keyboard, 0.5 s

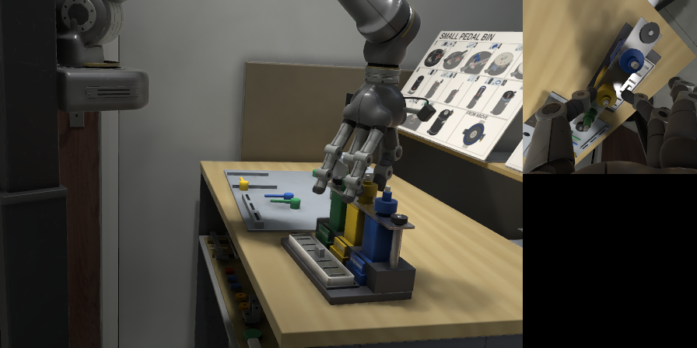R 209 242 970, -1 100 0, -70 0 -71, 42, tips 0 -35 176, 30 104 171, 0 30 178, -30 105 171. Base. Camera 1234, 2 24 97, 100 -6 0

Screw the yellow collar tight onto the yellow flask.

> a20 s38 x1 thumb 0 1 0 index 0 7 -4 ring 0 8 -5
